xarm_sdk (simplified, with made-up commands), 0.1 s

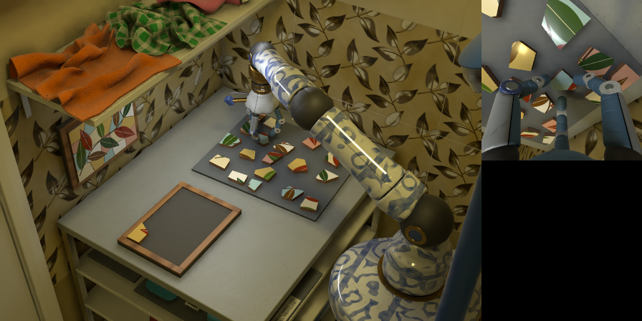R 612 -246 42, 0 0 -100, 12 -99 0, 42, tips 0 -29 146, 25 15 147, -25 14 146. Base. Camera -162 1028 1206, 42 -63 -65, -84 -55 -1
arm.set_servo_cartesian([611.6, -246.1, 42.1, -179.8, 0.1, 6.7])
arm.set_gripper_position(249)
arm.move_thumb(0.0, -28.7, 146.4)
arm.move_index(25.1, 14.7, 146.6)
arm.move_middle(-24.6, 14.5, 146.5)
base.move(0.0, 0.0, 0.0)

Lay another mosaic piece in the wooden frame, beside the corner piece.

arm.set_servo_cartesian([612.8, -248.1, 30.7, -179.8, 0.0, 6.7])
arm.set_gripper_position(247)
arm.move_thumb(0.0, -28.9, 146.4)
arm.move_index(25.2, 14.6, 146.4)
arm.move_middle(-24.7, 14.7, 146.5)
base.move(0.2, -0.1, 0.0)
